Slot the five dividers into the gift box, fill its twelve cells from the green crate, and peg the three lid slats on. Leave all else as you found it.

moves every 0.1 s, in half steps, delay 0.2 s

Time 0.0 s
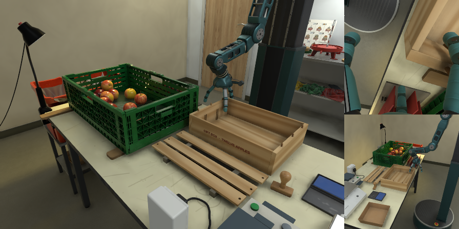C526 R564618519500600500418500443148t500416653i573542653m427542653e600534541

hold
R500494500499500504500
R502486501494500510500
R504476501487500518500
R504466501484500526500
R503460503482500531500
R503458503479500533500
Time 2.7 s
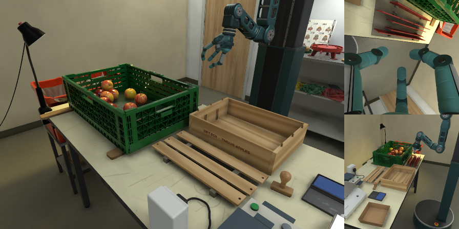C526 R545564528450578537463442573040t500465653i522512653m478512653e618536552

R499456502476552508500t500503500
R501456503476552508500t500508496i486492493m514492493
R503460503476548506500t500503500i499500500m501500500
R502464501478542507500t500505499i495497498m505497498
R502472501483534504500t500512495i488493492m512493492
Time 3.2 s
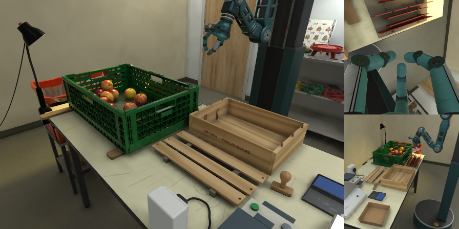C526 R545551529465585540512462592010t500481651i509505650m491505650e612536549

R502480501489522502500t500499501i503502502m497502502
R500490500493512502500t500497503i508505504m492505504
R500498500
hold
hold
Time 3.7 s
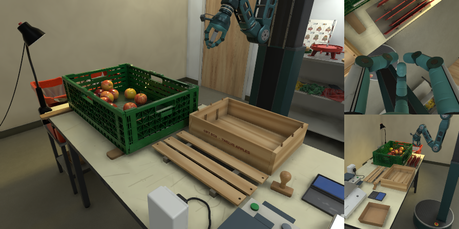C526 R546545529472589536534474590010t500484651i511506651m489506651e609535548

B501500498
B508500489
B520500472
B532499455
R489504496501502498500 B540498443
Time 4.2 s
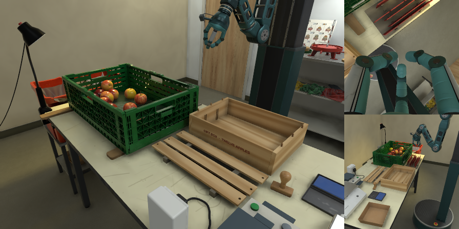C526 R544545530472589537536474589017t500483653i515508652m485508652e608535547

R488504498 B544497437
B544497438
B539498446
B530499459
B519499474
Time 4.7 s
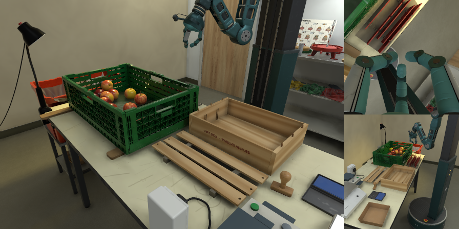C526 R518545540482589543556473579017t500483653i515508652m485509652e586535542

hold
R507496498
hold
hold
hold
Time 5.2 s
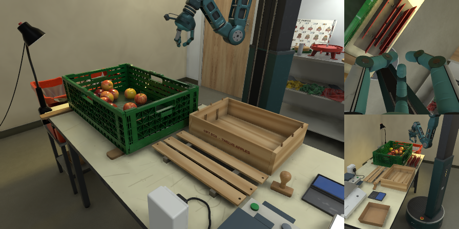C526 R512545544485589544561473575017t500483653i515508652m485509652e577535542

hold
hold
hold
hold
R502502501
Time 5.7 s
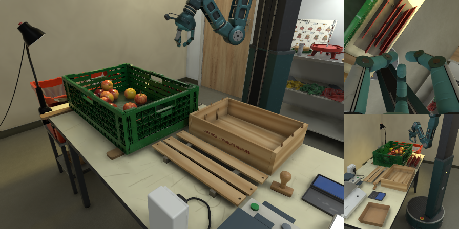C526 R511545544485589544560473575017t500483653i515508652m485509652e577535542

R500512500e500512500
R498528499e498530499
R498544499e502540501
R500550500e508542501
R502548501e508542501
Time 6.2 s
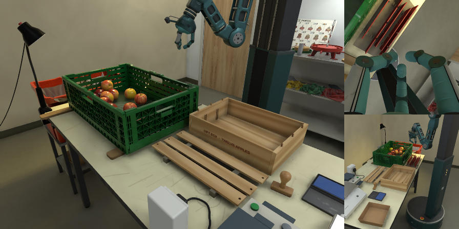C526 R512548544485589544561474575017t500483653i515508652m485509652e577538542

R502542501e502542501
R500536500e496540499
R498526499e488538498
R498512499e490522498
Re496506499
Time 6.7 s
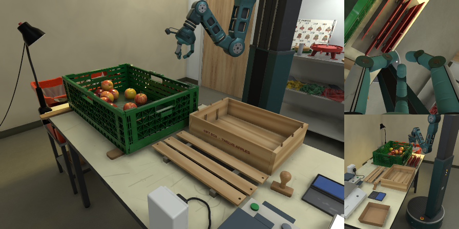C526 R512562544485589544561474575017t500483653i515508652m485509652e578550542

hold
hold
hold
R501514498496502499500
R500532496493506497500
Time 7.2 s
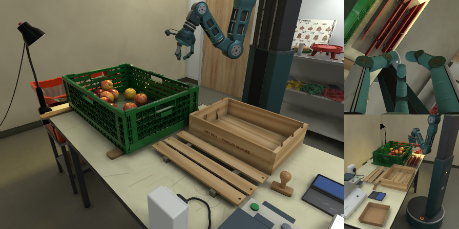C526 R512562544485589544561474575017t500483653i515508652m485509652e577553542

R498552493487512495500
R497568490483516494500
R501578492481518495500
R505580491478520496500
R503578486479518498500
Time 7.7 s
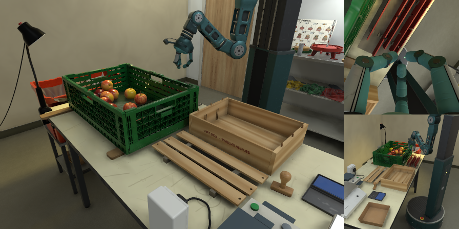C526 R511573542492593537566478572017t500483653i515509652m485509652e581553543

R498578482483514500500
R499578487489508500500
R500576494
R499558497
R500538500499500502500
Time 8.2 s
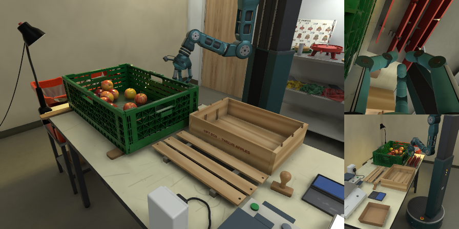C526 R512597538499598521575487564017t500483653i515509652m485509652e589553544

R502518501
hold
hold
R498500499
hold
R500502500
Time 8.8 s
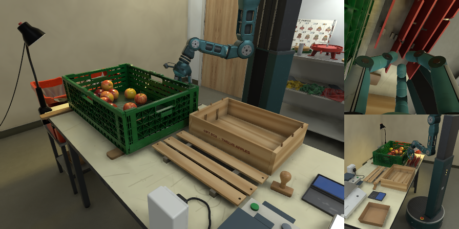C526 R512605538498598521576488564017t500483653i515509652m485509652e592553544

R500514500500498500500
R500530500
R499536497
R499536497500498500500
R498530499
R500526500
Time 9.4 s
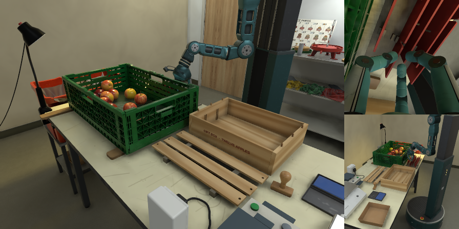C526 R512609538498598521575488565017t500483653i515509652m485509652e592553544

R499520497499500502500
R499516497
R500510500
hold
R500500500
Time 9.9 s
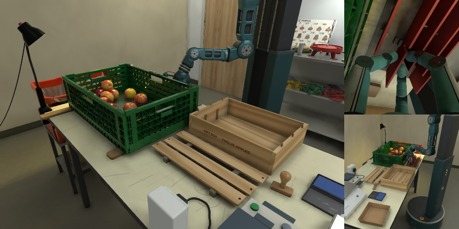C526 R512617537497598521575488566017t500483653i515509652m485509652e592553544

Rt500503500i498499500m502499500
Rt500506500i496497500m504497500
hold
Rt500506500i495497500m505497500
Rt500501500i495497500m505497500
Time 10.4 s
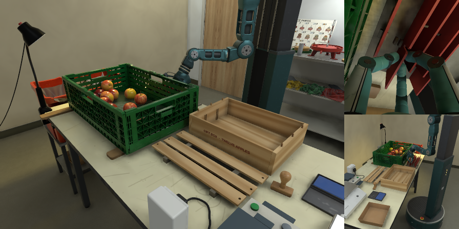C526 R511617537497598521575488566013t500486653i513508653m487508653e592553544

Ri500500499m505497499
Rm506496499
Rt500510496i491495495m509495495
Rt500522488i475486484m523486482
Rt500532478i465480469m534480466
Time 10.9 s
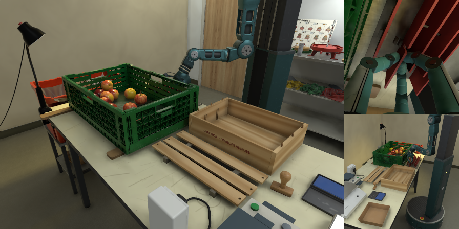C526 R511617537497598521575488566006t500487654i510506652m492505654e592553544

R500498500t500535474i466480467m536479463
R500486500t500534475i466480466m535480464
R500470500
R500454500
R500440500
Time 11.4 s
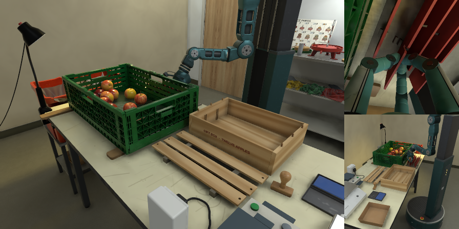C526 R512616537497598521575488566000t500489653i505503650m495503651e592553544

R499428502
R499424502
R500438500
R500458500
R500480500
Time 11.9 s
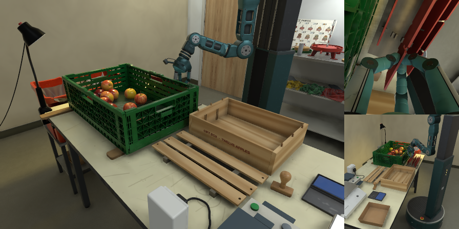C526 R511597537497598521575489566000t500489653i505503650m495503651e591553544

hold
hold
R502490501506494502500
R504478501512488507500
R507462503518478513500
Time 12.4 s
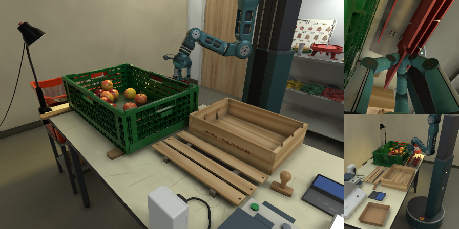C526 R512593538497598521574488566000t500489653i505503650m495503651e589553544

R511450504526470516500
R512440502531464518500
R509438499534458517500
R504440491535456515500
R500446483533454515500
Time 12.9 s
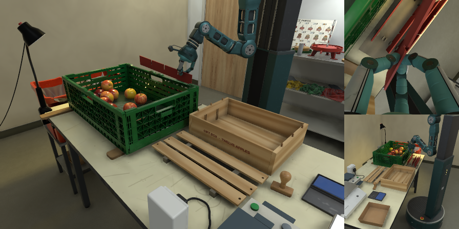C526 R513580539475589539557480580000t500489653i505503650m495503651e595553546

R496454473530454511500
R494462466527454508500
R492468460525454507500
R489472457523454507500
R490474453523454507500
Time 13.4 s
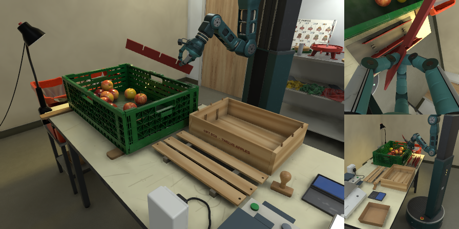C526 R512566532447572545521460589000t500489653i505503650m495503651e596552549

R493478452523454507500
R493480452523454507500
R493482452523456507500
R493482450523458507500
R496484449522458509500
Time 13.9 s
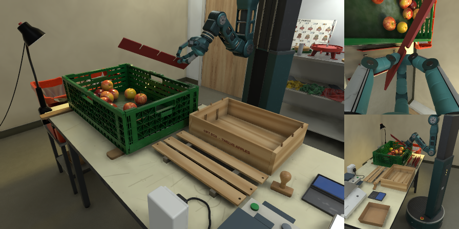C526 R509560520427560533489442581000t500489653i505503650m495503651e592553549

R498486450522458509500
R500486449521460508500
R502484449521460508500
R502484449522460510500
R504486450522460510500
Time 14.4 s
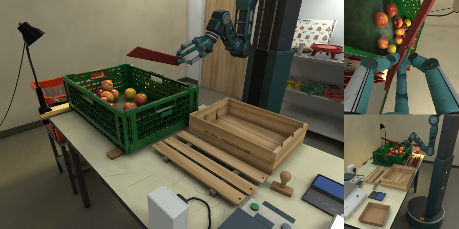C526 R508556505413548512466425557000t500489653i505503650m495503651e589553547

R506488451520462510500
R508488452519462512500
R509486450519462512500
R510486450519462512500
R512486451519464512500
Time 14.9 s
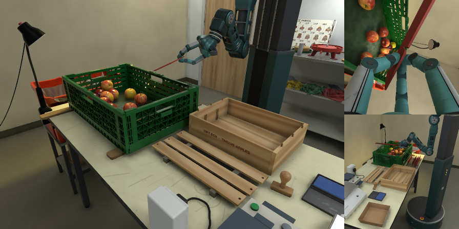C526 R509551489409539485459412522000t500489653i505503650m495503651e586553544

R513486454521464512500
R515486454518464513500
R518488453518464513500
R518488453518464513500
R519486456518464515500
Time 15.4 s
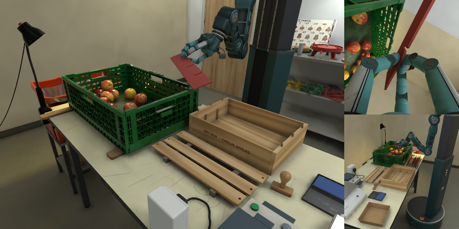C526 R512548477414534463466406494000t500489653i505503650m495503651e584553540

R521486457520464516500
R523484455520466516500
R523484455518466515500
R525486458518466515500
R524486460520466516500
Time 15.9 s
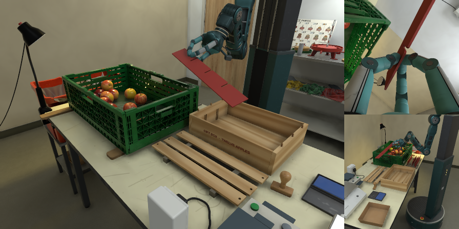C526 R519543462427531439489407465000t500489653i505503650m495503651e582553535

R527484459520464516500
R528484459519464518500
R530484460519466518500
R531484463518466520500
R533484463518464520500
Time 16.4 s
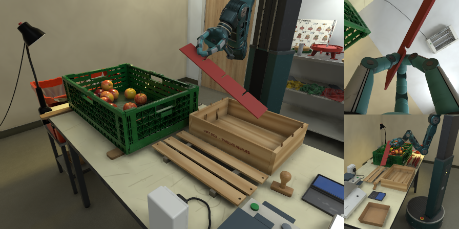C526 R526540451444534425515414450000t500489653i505503650m495503651e580552529

R533484463519464518500
R535484464519464518500
R537484465520462521500
R539484466519462522500
R540486468519462522500
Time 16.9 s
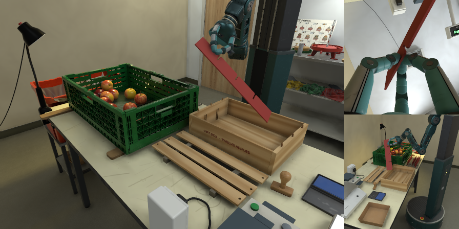C526 R536536440464540416547430447000t500489653i505503650m495503651e578550521

R543488472522462521500
R545488472522462521500
R547492473523460524500
R549496478525458525500
R554500482526458523500
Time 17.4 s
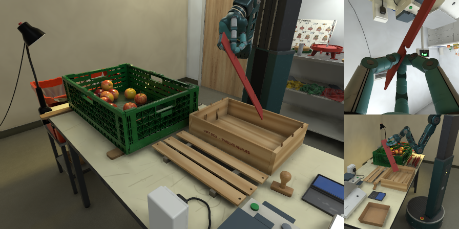C526 R549532431488554417580456460000t500489653i505503650m495503651e579546511

R551504485524462520500
R531504492517476513500
R510502497
hold
hold
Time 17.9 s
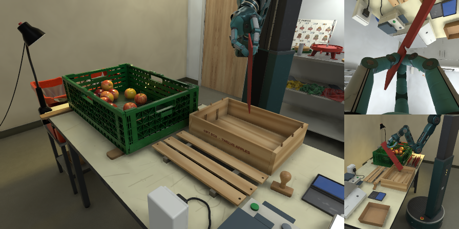C526 R561533427501569428595478480000t500489653i505503650m495503651e581543504

R526508499514482509500
R555520497526464521500
R566530500532458523500
R569542505534456522500
R570552512536456522500
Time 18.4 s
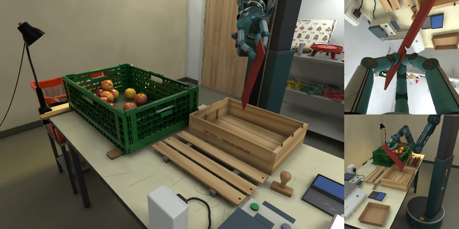C526 R568536427506578438599489495000t500489653i505503650m495503651e583542502

R570560518538458523500
R572568525538458523500
R573574528536456522500
R573578532536454522500
R571578534536454524500
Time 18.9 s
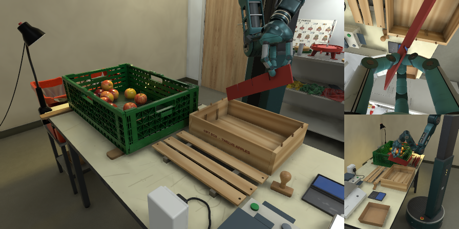C526 R588553433506596473593505535000t500489653i505503650m495503651e592542502

R567580538536454524500
R562582539534456524500
R550584532527464519500
R536584524519474512500
R520568514511486504500
